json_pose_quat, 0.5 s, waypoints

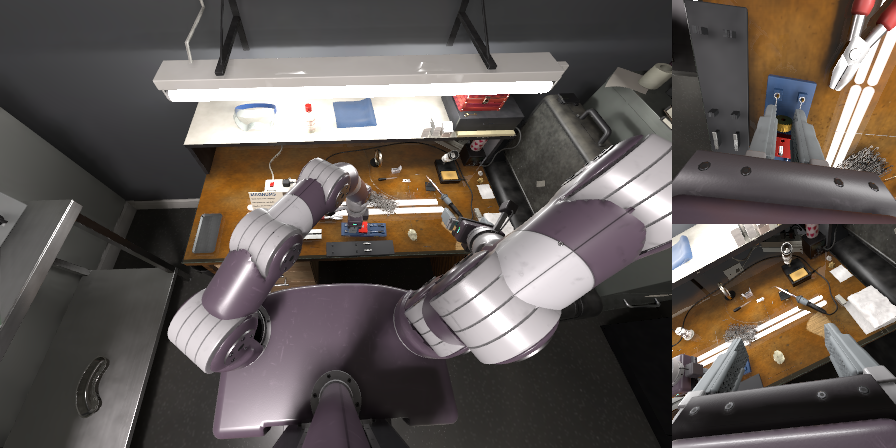R 325 -376 279, 77 -19 -61, -30 -95 -9, 94. L 443 -92 36, -1 2 -100, 100 -9 -1, 21. Base. Camera 7 -6 875, 47 -2 -88, -5 -100 0
{"right": {"position": [0.325, -0.376, 0.279], "rotation": [0.028, 0.885, -0.156, 0.438], "gripper": 0.094}, "left": {"position": [0.443, -0.092, 0.036], "rotation": [0.008, -0.739, -0.674, -0.004], "gripper": 0.021}, "base": [0.000, 0.000, 0.000]}

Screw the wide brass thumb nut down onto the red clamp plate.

{"right": {"position": [0.325, -0.376, 0.278]}, "left": {"position": [0.441, -0.095, 0.073], "rotation": [0.003, -0.759, -0.651, -0.020], "gripper": 0.016}}
